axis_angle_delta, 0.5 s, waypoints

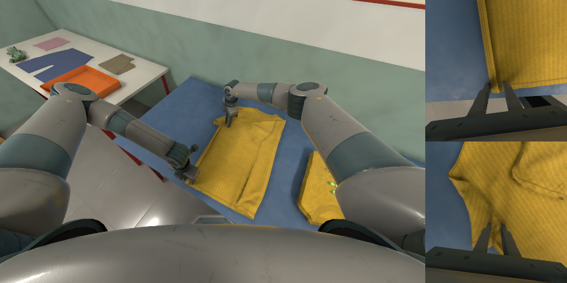R 730 -97 18, 1 0 -100, -96 -28 -1, 27. L 361 121 17, -1 0 -100, -44 -90 1, 37. Base. Head 0 56. Camera 127 0 712, 56 0 -83, 0 -100 0

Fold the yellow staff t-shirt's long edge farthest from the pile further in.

right position: 0.6 0.1 -0.2; rotation: -0.01 1.00 0.00 0.5; gripper: 1.2
left position: 0.4 0.6 0.0; rotation: -0.20 -0.45 0.87 0.1; gripper: 1.4
head: 0.1 0.0
